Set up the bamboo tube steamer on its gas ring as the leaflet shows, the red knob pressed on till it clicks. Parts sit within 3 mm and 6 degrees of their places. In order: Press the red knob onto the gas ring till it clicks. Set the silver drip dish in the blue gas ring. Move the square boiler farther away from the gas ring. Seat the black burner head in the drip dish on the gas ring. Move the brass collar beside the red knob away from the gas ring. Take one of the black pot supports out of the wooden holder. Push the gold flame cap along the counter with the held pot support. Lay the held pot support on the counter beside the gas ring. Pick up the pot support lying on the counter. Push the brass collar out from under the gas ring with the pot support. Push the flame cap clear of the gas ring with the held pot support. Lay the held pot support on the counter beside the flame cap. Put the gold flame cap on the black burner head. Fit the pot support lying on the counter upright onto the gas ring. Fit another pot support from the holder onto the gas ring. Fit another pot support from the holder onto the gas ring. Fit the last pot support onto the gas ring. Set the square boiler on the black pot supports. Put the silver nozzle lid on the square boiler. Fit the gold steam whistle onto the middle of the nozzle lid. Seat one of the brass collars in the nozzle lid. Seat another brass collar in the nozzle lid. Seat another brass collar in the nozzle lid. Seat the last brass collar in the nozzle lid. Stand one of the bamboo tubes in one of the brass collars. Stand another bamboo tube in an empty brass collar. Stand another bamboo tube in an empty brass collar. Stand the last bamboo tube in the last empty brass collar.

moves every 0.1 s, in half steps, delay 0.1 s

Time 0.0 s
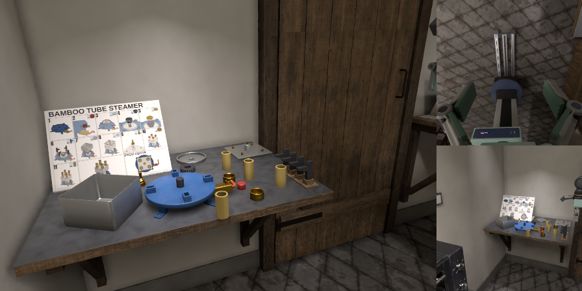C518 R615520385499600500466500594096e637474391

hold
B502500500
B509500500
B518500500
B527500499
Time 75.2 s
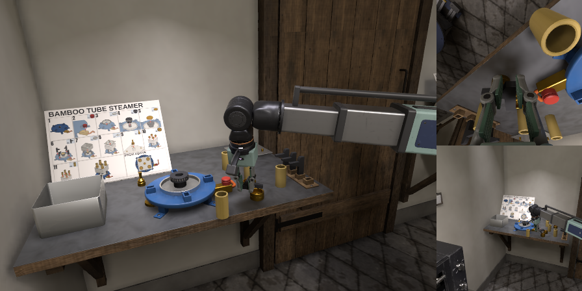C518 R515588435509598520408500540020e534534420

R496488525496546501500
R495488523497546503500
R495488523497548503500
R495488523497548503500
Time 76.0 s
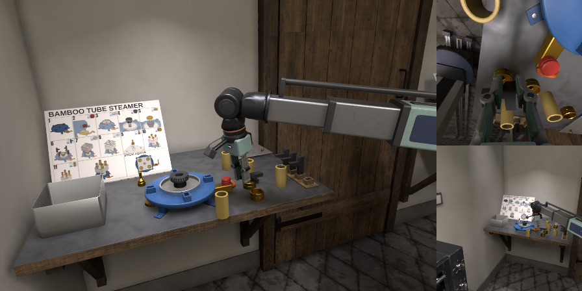C518 R514584444514599510444500583020e530530432

R495490521497546503500
R495490523499546504500
R495490523499546504500
R495490521499546504500
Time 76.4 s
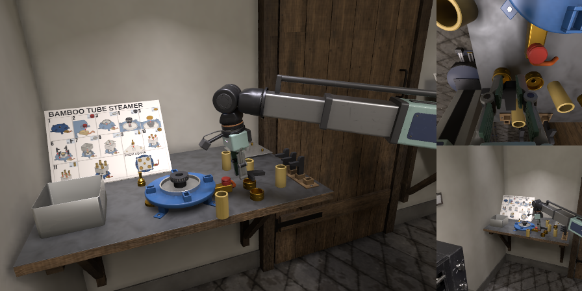C518 R513582448513599504469500595020e529529438

R495490521499548504500
R495490521499548504500
R495490523499546504500
R495490523499546504500
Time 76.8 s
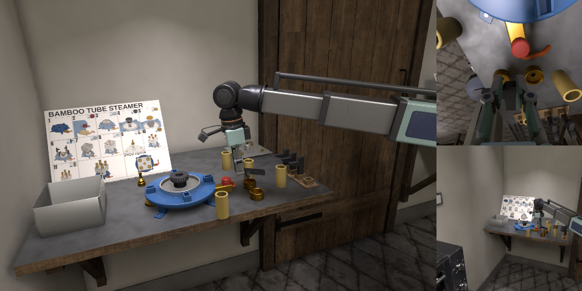C518 R512581451511599501494500600020e529527442

R495490521501544504500
R496492514501532502500
hold
hold
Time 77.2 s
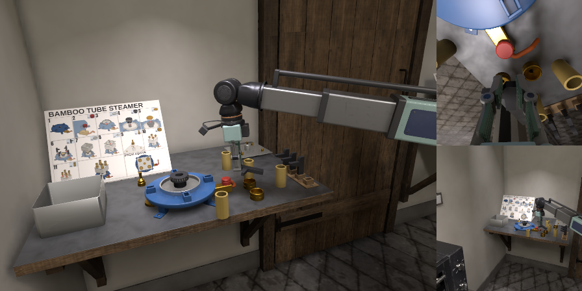C518 R511579454509600498520500598020e529526446

hold
hold
R498496507501516502500
R497492516501530504500
R496490520501542504500
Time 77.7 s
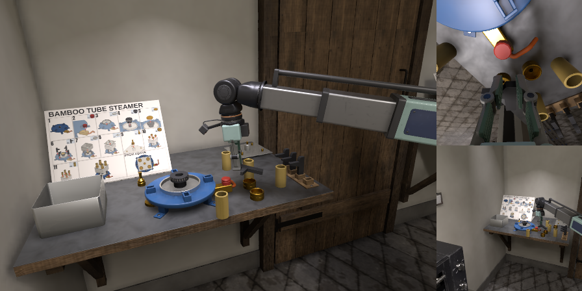C518 R511579455508600498526500596020e530526448

R495490523501546504500
R495490523501548504500
R495490523501548504500
R495488523503546503500
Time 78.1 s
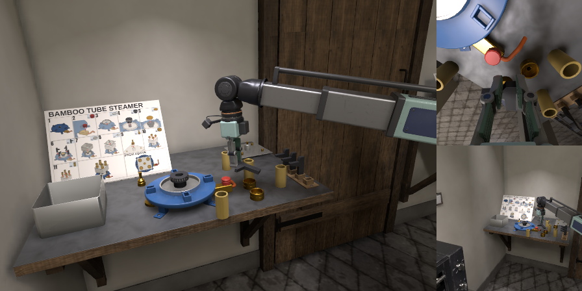C518 R510577459504600497552500586020e530524451

R495490521503546503500
R495490523503546503500
R495490523503546503500
R496490525503546503500
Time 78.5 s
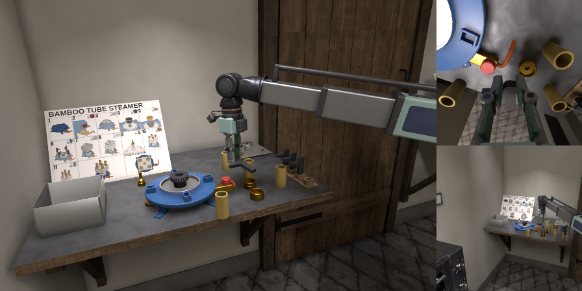C518 R509576463502600498573500568020e531523454

R496490525503546503500
R494490525505548502500
R494490525505548502500
R493492523504546501500
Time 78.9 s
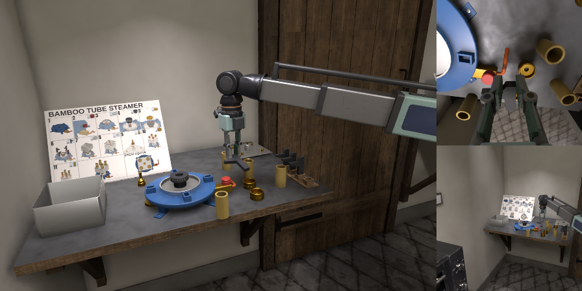C518 R508574467500600501590500544020e530521457

R494494525504546501500
R495496527504546501500
R495498527505546502500
R495500527504546501500
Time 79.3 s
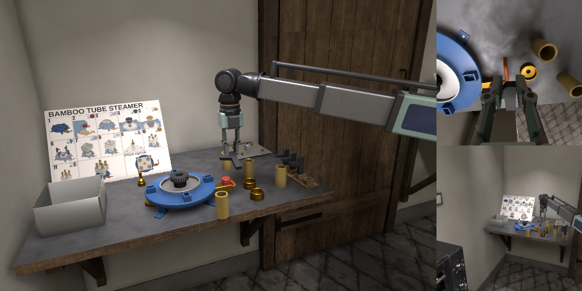C518 R507573472500600504598500518020e529521460

R495502527504546501500
R495506529504548501500
R495510529504548501500
R495514527504546499500
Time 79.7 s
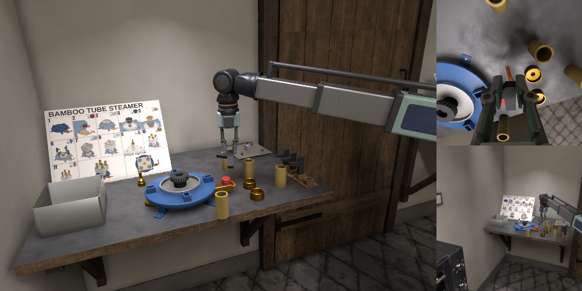C518 R506574477501600506599500489020e528522463

R494518525504546499500
R495524523504546499500
R496528520504546499500
R497532516504546499500
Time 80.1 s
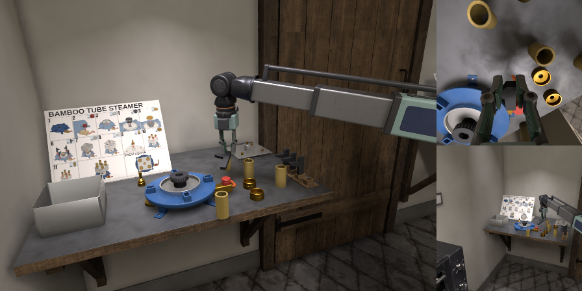C518 R505577481503600508594500465020e526524465

R498536513504544499500
R498546511504536499500
R499552509502526499500
R498550507
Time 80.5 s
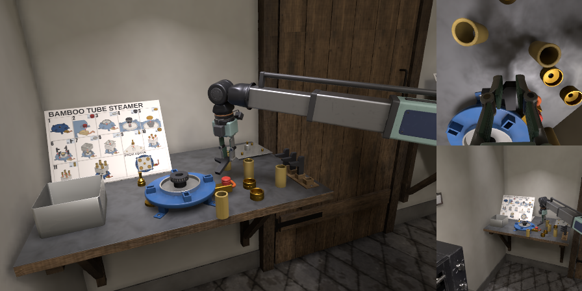C518 R505585483507599509580500440020e523532467

R499542503500506500500
R500526500
R500512500
hold
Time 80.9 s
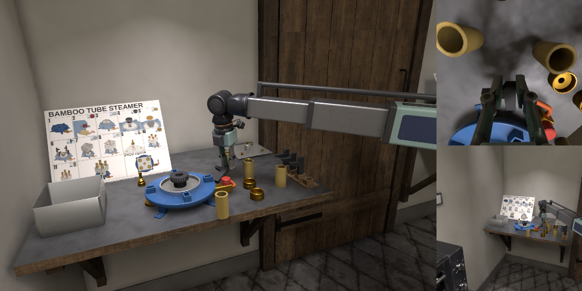C518 R505592484507599509578500437020e523537467

hold
hold
R500502500
R499508498
R489508487
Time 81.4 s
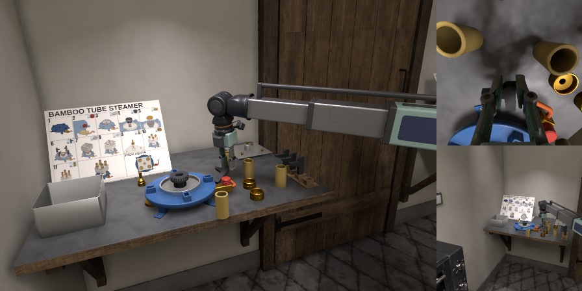C518 R505592484507599509578500437020e523538468

R478504474
R474504467493500504500
R474508469487500511500
R481514475480500515500
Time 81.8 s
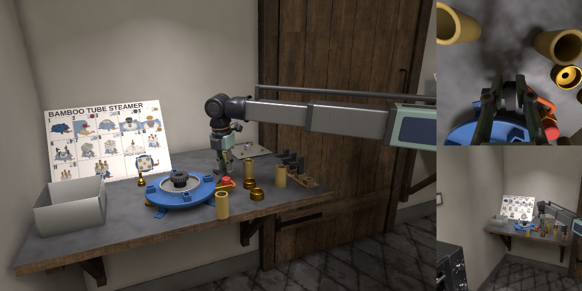C518 R502593480507599509578500437020e520538465

R482516479479500518500
R482516479479500518500
R482514479482500515500
R481510477486500513500
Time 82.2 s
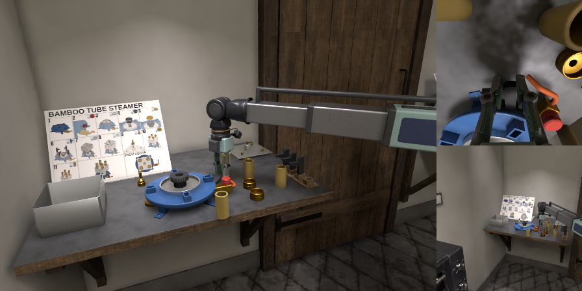C518 R498597476496600495578500437020e522541468

R481508477489500510500
R481506477490500508500
R482506479491500505500
R488504485495500504500
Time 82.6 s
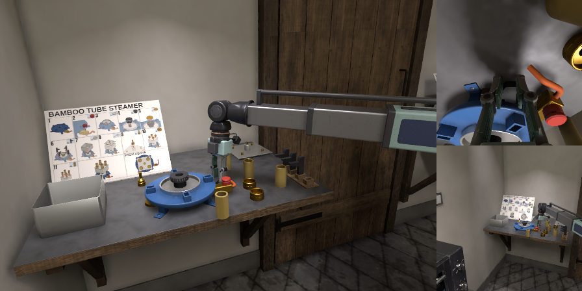C518 R495598472491599489578500437020e522542467

R494502494
R494498508501498502500
R488498521500494500500
R483496531502492499500
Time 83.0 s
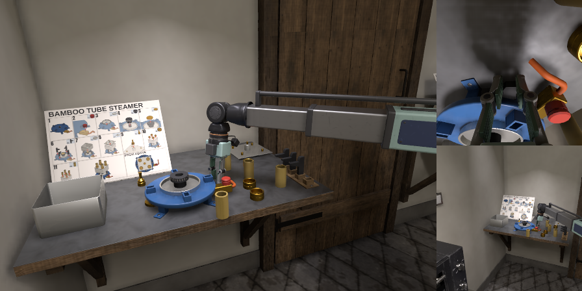C518 R493599471490599487578500437020e522543467

R480496534
R482496534503500497500
R485496531503506497500
R491496522503510497500
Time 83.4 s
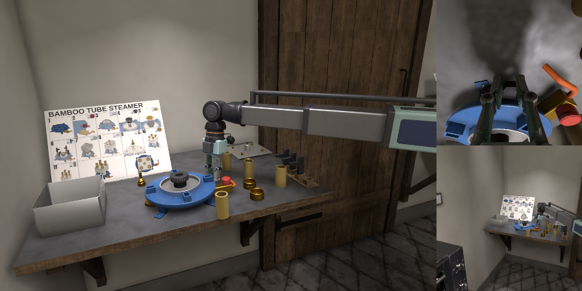C518 R490598477491599488580500440020e517542473

R496496514504510499500
hold
R501498504
R508494510505502496500
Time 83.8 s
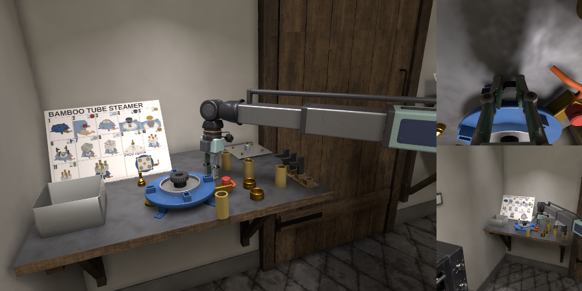C518 R489598479492599490577500436020e516542473

R515490518508502493500
R521486518513506489500
R524486513514508487500
R519488506511508490500
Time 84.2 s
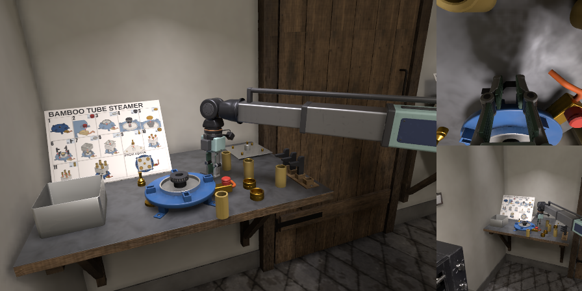C518 R491597482495600495576500435020e516541473

hold
hold
hold
hold
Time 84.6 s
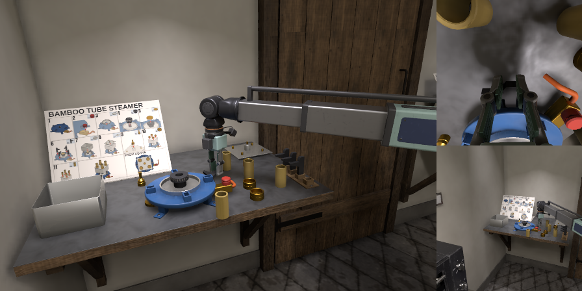C518 R494595483500600500573500432020e516540471

R509498489500514500500
R520500478500528500500
R528500469500538500500
R526500470499538503500
R508504474494528508500
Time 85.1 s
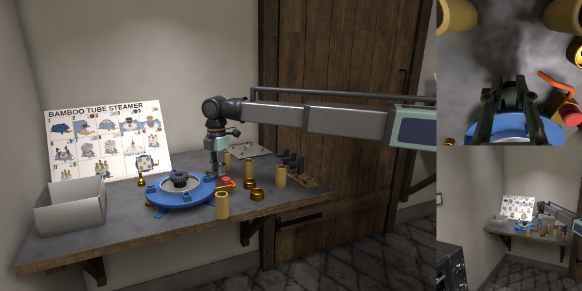C518 R496596480500600500564500423020e519540469

R493510479490514514500
R482512485488504515500
R481510488490500514500
R487504492
